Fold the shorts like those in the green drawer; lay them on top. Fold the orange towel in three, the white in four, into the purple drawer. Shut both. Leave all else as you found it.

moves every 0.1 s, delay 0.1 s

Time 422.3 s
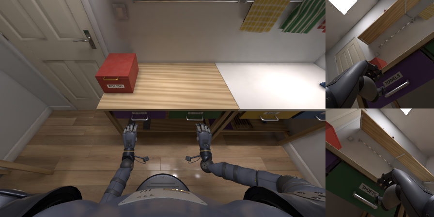C552 R556660333501541591501409541024t512526623i524566627m504564625r487565622l473566609e609612250 L455660334501541591499591459024t512474623i524434627m504437625r488436622l473434610e436630212 E500552

R499494484498500500500t502490500i499510499m500511500r500511500l500512500 L500494484498500500500t501509501i499490499m500489500r500489500l500489500
R500494484498500500500t501497501i499503500m500504501r500505500l500505500 L499494484498500500500t501502500i499497499m500496500r500496500l500496500
R500494484498500500500t501490501i499511500m500511500r500512500l500512500 L499494484498500500500t501510500i499489500m500489500r500489500l500490499
R500494484498500500500t501497501i499503500m500504500r500504500l500503500e508493496 L500494484498500500500t501503500i499497500m500497500r500497500l500497499
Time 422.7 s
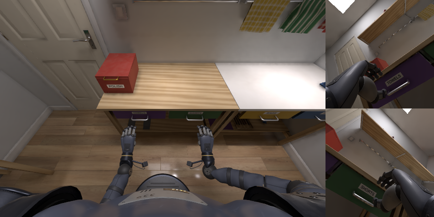C552 R556658326501544590501410544041t514518624i522575626m504574626r487574622l473577610e612610246 L455658327501544590499590456040t513481623i522425626m504427625r488426622l473424610e436627204 E500552

R500494485498500500500t501490500i500510499m500511499r500511500l500510500 L500494484498500500500t501510501i499490500m500490500r500489500l500489500
R500494486498500500500t501484500i500515500m500516500r500516500l500511498 L500494486498500500500t501515501i499486500m500484500r500484500l500485498
R500497491t501477500i500523500m500522500r500522500l500517495 L500496491t501522501i500478500m500478501r500480500l500481495
Rt501479499i499521499m500521500r500521499l500516493 Lt501520499i500479498m500478500r500481500l500484493
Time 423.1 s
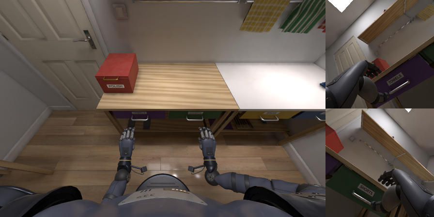C552 R556655319501547588501412547069t514505625i522589626m504589625r487589622l473590609e615607243 L454655321501547588499589453068t514494625i521411626m504412626r488411622l473409608e436624197 E500552

Rl499513494 Lt501514498l500491495
Rl499509496 Lr500492500l499495497
Lt500503499r500495499
Lm500499500l500499500
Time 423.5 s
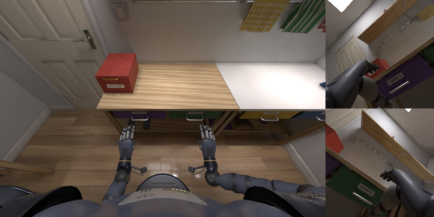C552 R556655319501547588501412547096t515488623i521606624m504606625r487606621l472603603e616607243 L454655320501547589499589453096t515512623i521397625m504395626r488395622l472397603e436623196 E500552

hold
R499500500
Ll500499500
hold
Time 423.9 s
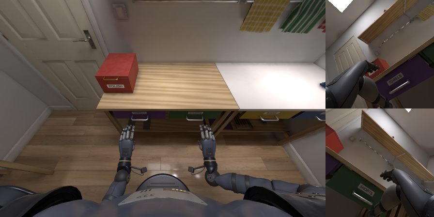C552 R556655319501547589501411547096t515488623i521606624m504606625r487606621l472603603e615607243 L454655320501547589499589454096t515512623i521397625m504394626r488393621l472396603e436623196 E500552

hold
hold
hold
hold
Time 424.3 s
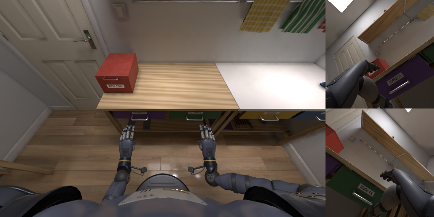C552 R556655319501547589501411547096t515488623i521606624m504606625r487606621l472603603e615607243 L454655320501546589499589454096t515512623i521397625m504394626r488393621l473397603e436623196 E500552

hold
hold
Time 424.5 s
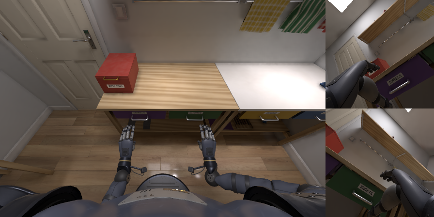C552 R556655319501547588501411547096t515488623i521606624m504606625r487606621l472603603e615607243 L454655320501546589499589454096t515512623i521397625m504394626r488393621l473397603e436623196 E500552

hold
hold
hold
hold
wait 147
done
